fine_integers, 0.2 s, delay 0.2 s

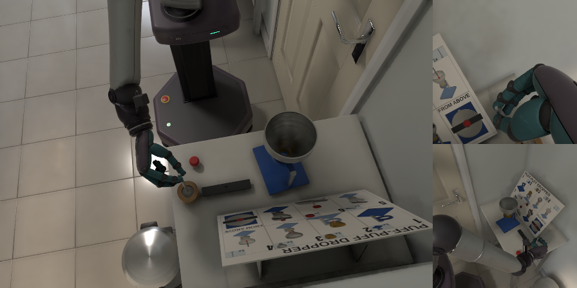R 636 -85 1020, 50 71 -49, 82 -58 0, 3, tips 15 36 124, 24 53 125, 6 55 125, -10 40 65, -21 39 59. Base. Camera 909 5 1790, -40 2 -92, 18 98 -6
63560,-8537,102010,-21038,-10853,-12315,302,1509,3631,12407,2376,5349,12546,631,5516,12510,-985,4034,6531,-2104,3911,5900,0,0,0

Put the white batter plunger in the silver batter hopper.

63482,-8165,106573,-21034,-10852,-12319,0,1600,4825,11965,2201,4736,12327,541,4916,12204,-983,4030,6102,-2011,3913,5535,0,1,0
